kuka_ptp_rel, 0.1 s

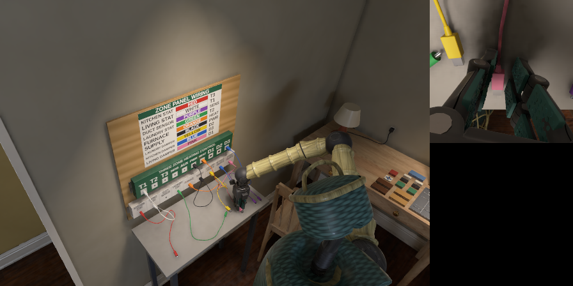R joints 106 29 49 105 -81 -56 -117, 700 -97 30, -3 0 -100, 7 -100 0, 22. Torso joints 676. Camera -235 454 1332, 72 -29 -63, -34 -94 5

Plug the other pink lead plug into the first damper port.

; hold
